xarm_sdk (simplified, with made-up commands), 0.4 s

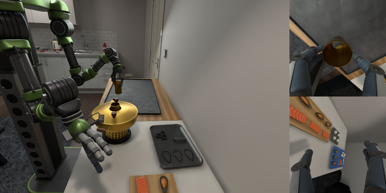R 554 -604 209, 67 -58 -46, 28 -38 88, 126, tips 0 -75 146, 12 74 147, -12 74 147. L 460 204 155, 0 1 -100, 76 -65 -1, 66, tips 0 41 145, 12 -41 147, -12 -42 147. Camera 664 -884 547, 2 91 -42, 100 0 4
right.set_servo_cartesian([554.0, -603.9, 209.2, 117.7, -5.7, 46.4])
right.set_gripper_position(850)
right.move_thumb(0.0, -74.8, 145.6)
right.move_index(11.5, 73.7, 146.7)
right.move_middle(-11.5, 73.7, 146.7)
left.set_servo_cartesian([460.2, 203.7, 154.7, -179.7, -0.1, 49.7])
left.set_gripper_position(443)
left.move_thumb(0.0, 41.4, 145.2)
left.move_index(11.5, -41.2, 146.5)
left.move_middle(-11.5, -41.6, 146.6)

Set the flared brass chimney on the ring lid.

right.set_servo_cartesian([554.1, -604.4, 208.8, 117.7, -5.7, 46.4])
right.move_index(11.5, 73.6, 146.8)
right.move_middle(-11.5, 73.6, 146.8)
left.set_servo_cartesian([497.8, 107.3, 213.4, -180.0, 0.1, 39.8])
left.set_gripper_position(342)
left.move_thumb(0.0, 24.5, 142.5)
left.move_index(11.5, -26.5, 144.7)
left.move_middle(-11.5, -25.8, 144.7)
